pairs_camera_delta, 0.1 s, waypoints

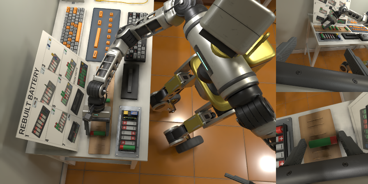R -175 173 1029, -6 88 47, -100 -5 -2, 75. L 272 328 766, -88 -29 38, 41 -85 31, 110. Base. Camera 1059, 4 -37 -93

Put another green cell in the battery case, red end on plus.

R: position x=+0 y=+0 z=-1 rotation rx=-0.2 ry=+0.2 rz=+0.7 grip=-19 | base forward=+0 left=+0 turn_left=+0.0
